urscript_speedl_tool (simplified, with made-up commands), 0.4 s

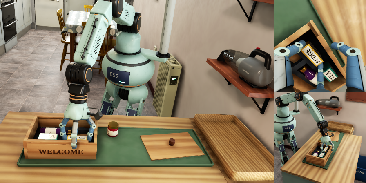R -157 573 732, 2 97 -24, -82 -12 -57, 78, tips 0 -53 147, 36 21 146, -40 24 147. Base. Camera 1365, 5 43 90, 99 -13 0

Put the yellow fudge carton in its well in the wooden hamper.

speedl(in_tool([0.002, 0.001, 0.004, 0.00, 0.00, 0.00]), a=5)
rq_move(120)
set_thumb([0.000, -0.003, 0.000])
set_index([0.000, 0.000, 0.000])
set_middle([-0.003, 0.003, 0.000])
set_base([0.000, 0.000, 0.000])
